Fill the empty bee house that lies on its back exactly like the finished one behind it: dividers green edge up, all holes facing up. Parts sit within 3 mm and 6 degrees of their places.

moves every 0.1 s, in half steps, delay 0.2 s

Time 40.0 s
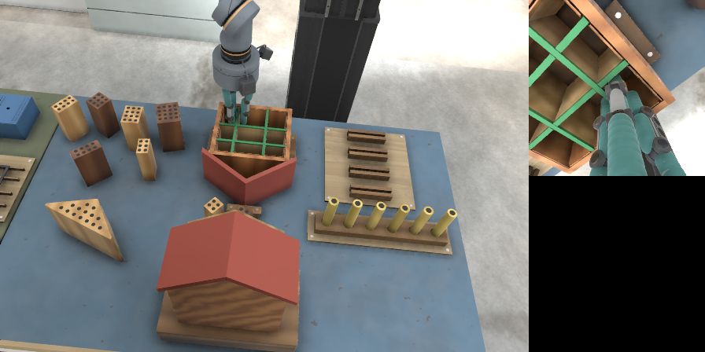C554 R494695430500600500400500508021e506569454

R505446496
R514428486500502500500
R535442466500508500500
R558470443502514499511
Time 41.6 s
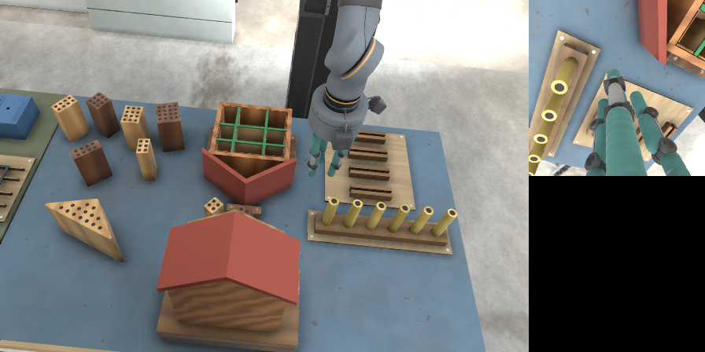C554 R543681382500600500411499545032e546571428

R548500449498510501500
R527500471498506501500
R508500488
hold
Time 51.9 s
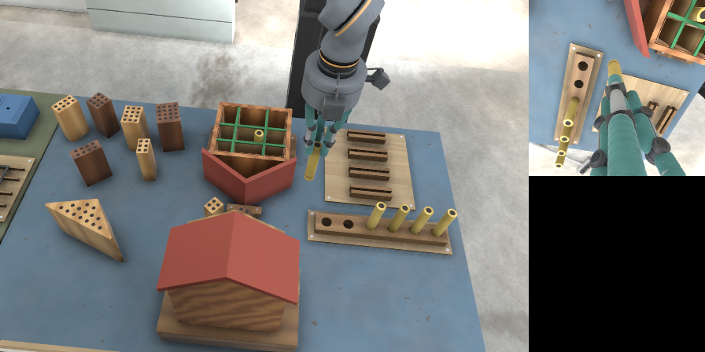C554 R533660385499600498417500556019e540558438

R432500591
R434500586
R441500577
R462500553
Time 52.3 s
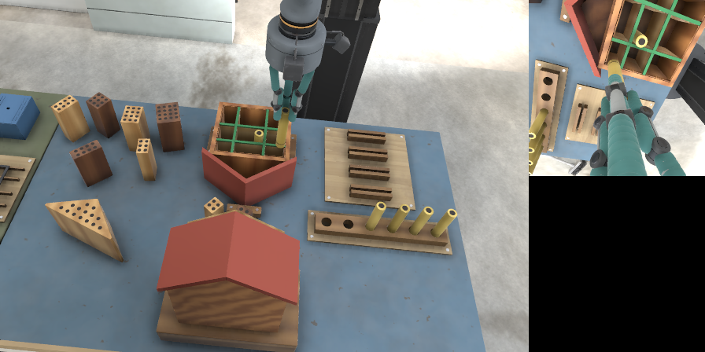C554 R518658405499600499417500556019e530550452

R479500528
R494502511
hold
R500500500
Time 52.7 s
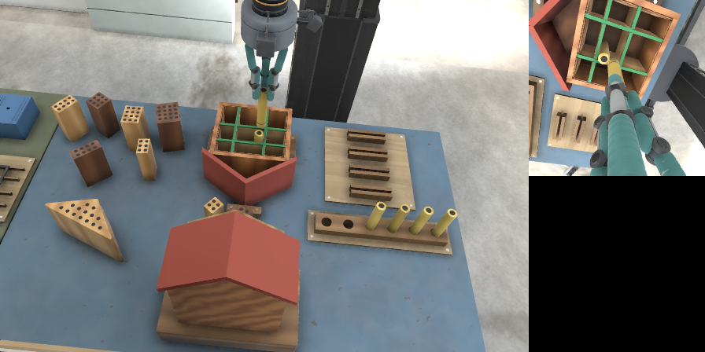C554 R508658417500600499417500556019e524547460

hold
hold
R500504500
R500510500497500499500
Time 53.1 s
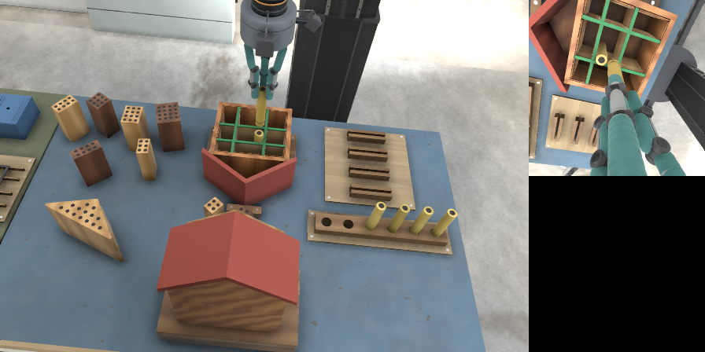C554 R508658418499600500417500556019e524547460

R500516500
R500520500
R500526500
R500530500
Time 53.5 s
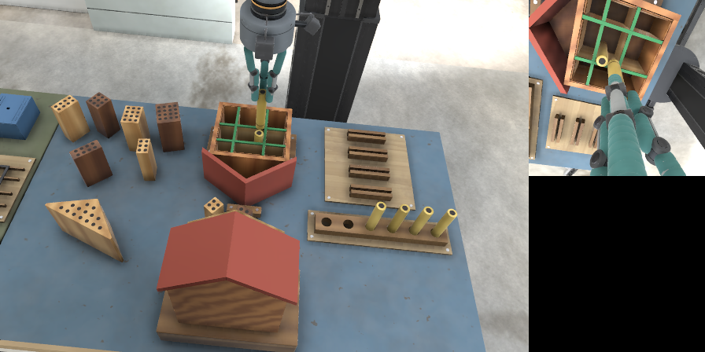C554 R508661418500600499417501556019e523548460

R498536501
R498542501
R501548502
R500554500
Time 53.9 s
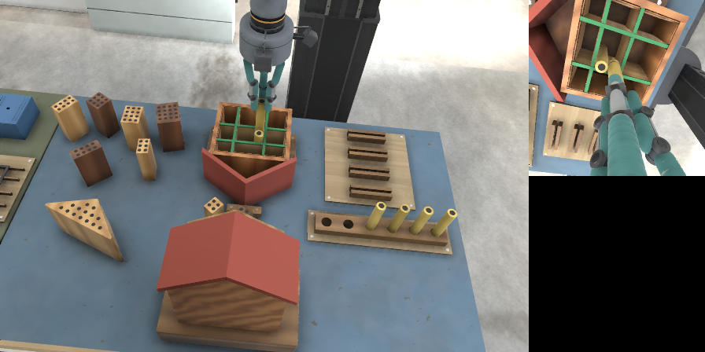C554 R508669418500600499417501556019e522551456

R500554500
R500552500
R500546500
R498534501
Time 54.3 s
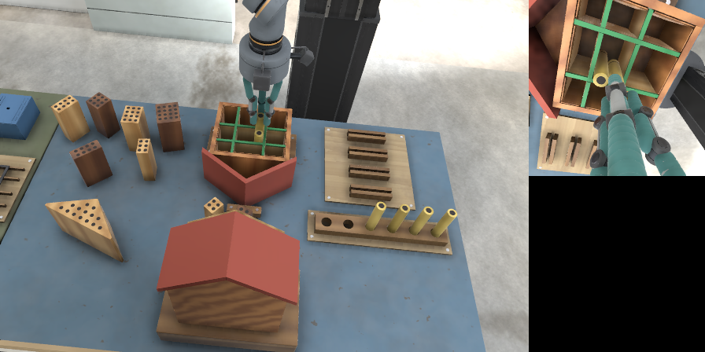C554 R508681418500600499417501556019e520558450

R500522500
R500512500500500500510
R500506500501500502508
R500504500
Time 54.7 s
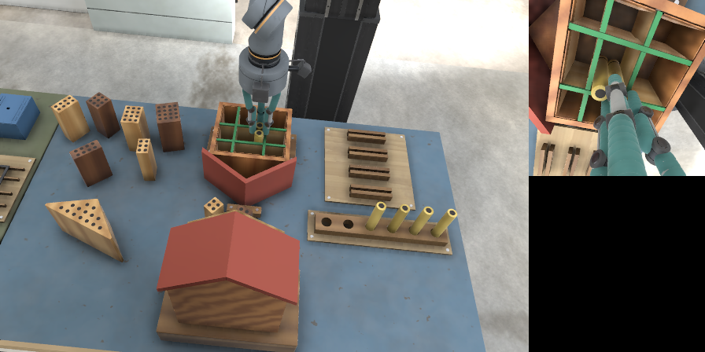C554 R508688418500600499417501556019e518563446

hold
hold
hold
hold
hold
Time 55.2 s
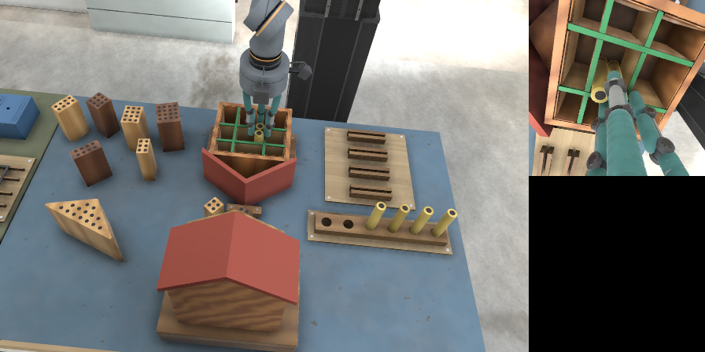C554 R508688418499600499417500556028e518564446

R500486500
R502470499
R508460494
R521460487
R547476467
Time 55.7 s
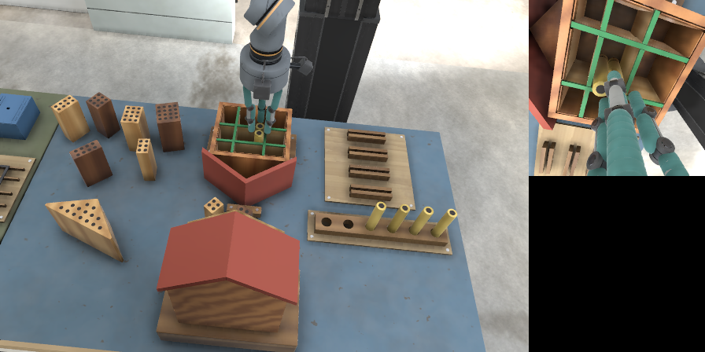C554 R508684417499600499417500556028e519561447

R573494446502500499504
R588500435
R593502433e563518463
R593502433
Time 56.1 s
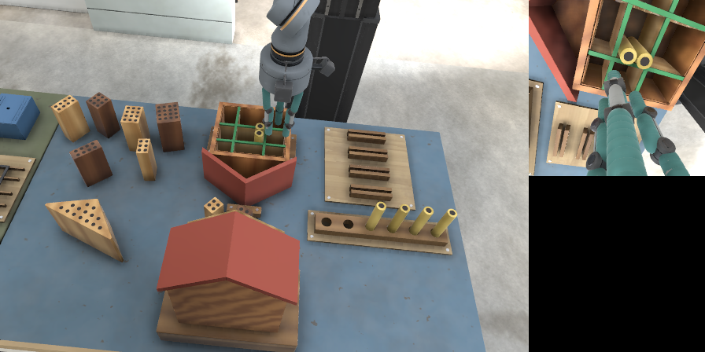C554 R520679409500600499417500556031e527558445

R593502433
R594502430
R595504432
R595502432
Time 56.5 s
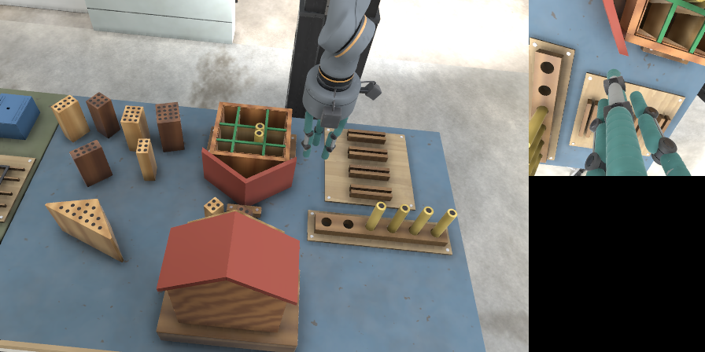C554 R542680394499600500417500556032e542563436

R593502433
R592502431
R592502431
R590502434
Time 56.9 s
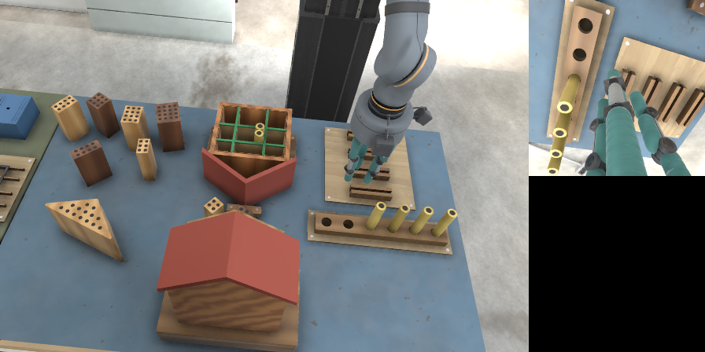C554 R563680379500600500418500557032e557570427

R582502442
R558502458
R531500476
R511500489
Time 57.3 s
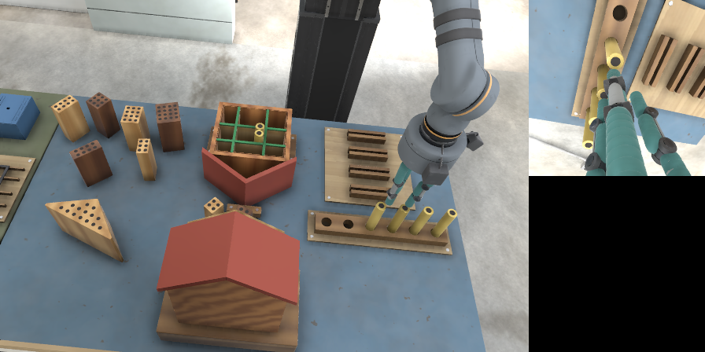C554 R582680366499600500418499557032e572581419

hold
hold
hold
R499506498
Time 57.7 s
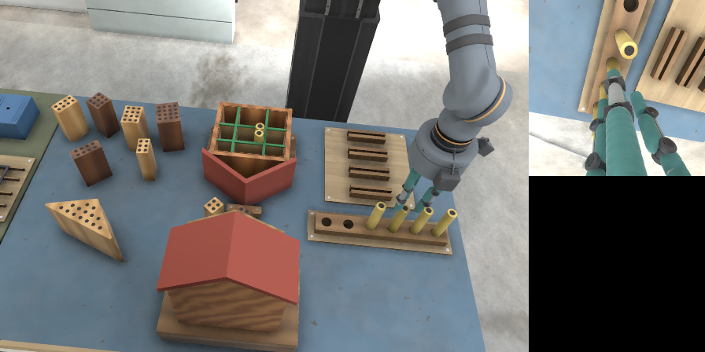C554 R585681364499600499418500557032e575584418

R499514498
R499524498
R502530499
R502528499
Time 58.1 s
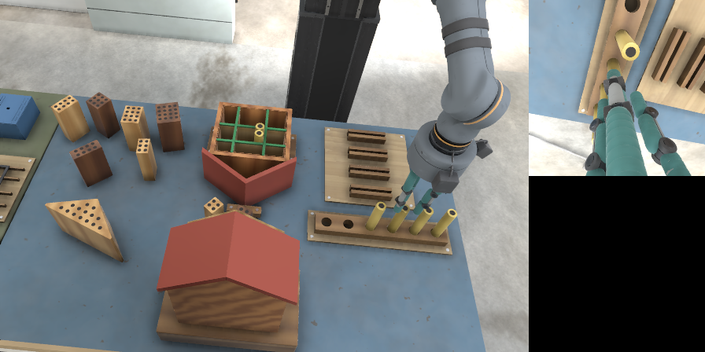C554 R585683364500600499418500557032e575585417

R500518500500500500478
R500510500
R500504500
R500502500
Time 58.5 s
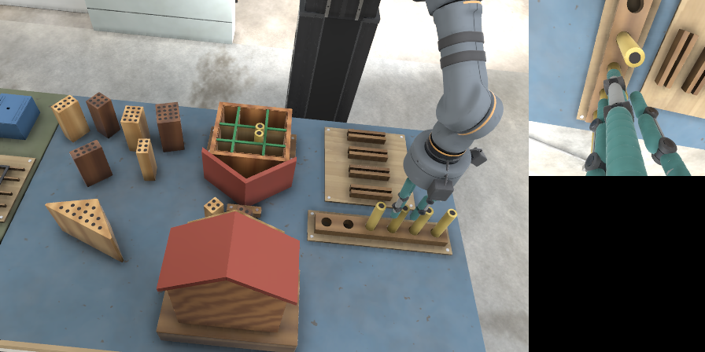C554 R585688364499600500417500557032e576589416

hold
hold
hold
hold
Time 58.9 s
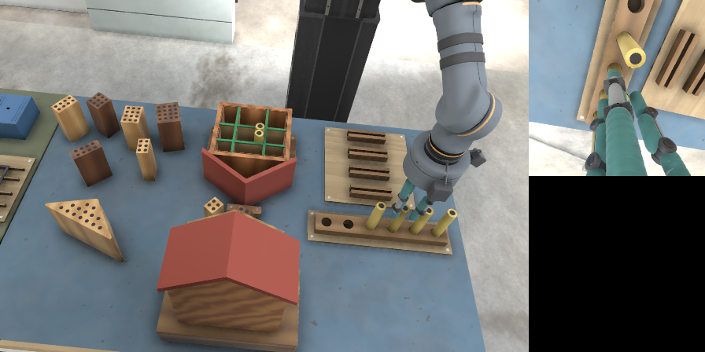C554 R585688364499600499418500557029e576589416

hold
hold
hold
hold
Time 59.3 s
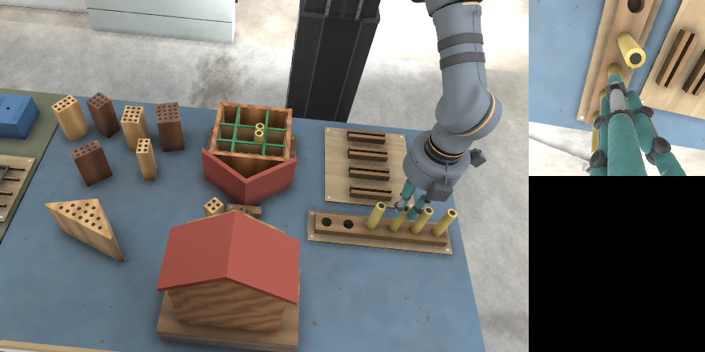C554 R585688364499600500418500557020e576589416

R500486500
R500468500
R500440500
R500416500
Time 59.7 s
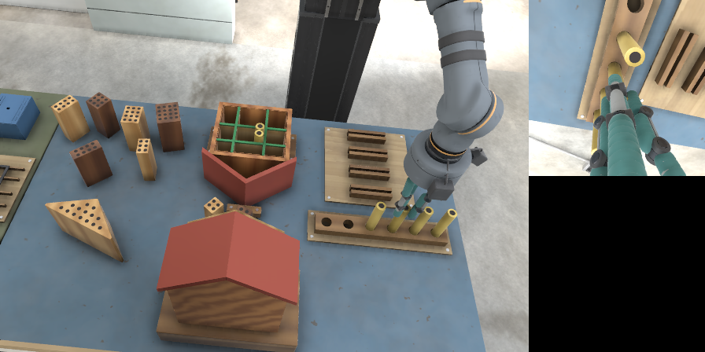C554 R585686364499600499418500557019e576588417

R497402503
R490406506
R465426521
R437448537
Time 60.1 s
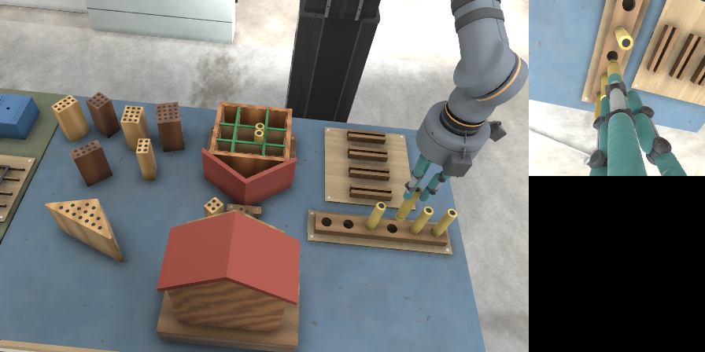C554 R584667364500600499418501557021e575578420

R412472550
R399492560
R397500560e425464542
R397500560
